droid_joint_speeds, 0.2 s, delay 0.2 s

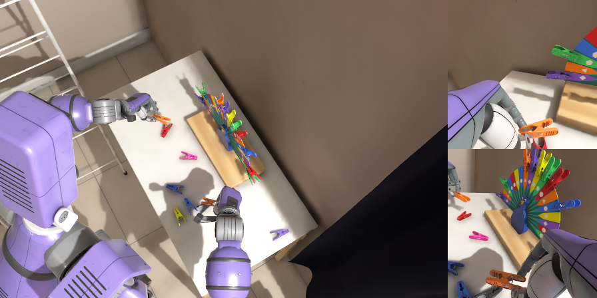R joints 44 62 -29 123 62 -56 25, 440 -187 127, -11 26 -96, 93 37 -1, 5, tips 15 31 123, 17 59 124, 7 44 68, -10 41 61. L joints 48 50 -38 118 21 -64 86, 519 185 96, 19 -40 -89, -90 -44 1, 0, tips 16 -37 123, 16 -59 123, 7 -44 70, -10 -40 62. Torso joints 401. Base. Camera 163 -423 1462, 29 24 -93, 68 -73 3

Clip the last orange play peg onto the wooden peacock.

[1.18, -0.76, -0.50, -0.15, -0.70, -1.63, 0.50, 1.00, 0.003, 0.012, -0.005, 0.002, -0.010, -0.006, 0.000, 0.000, -0.005, 0.000, 0.003, -0.006, 0.79, -0.29, -0.26, -1.13, 1.27, 0.23, -1.77, 1.00, 0.000, 0.000, 0.000, 0.000, 0.000, 0.000, 0.000, 0.000, -0.007, 0.000, -0.003, -0.005, 0.000, 0.000, 0.000, 0.00]
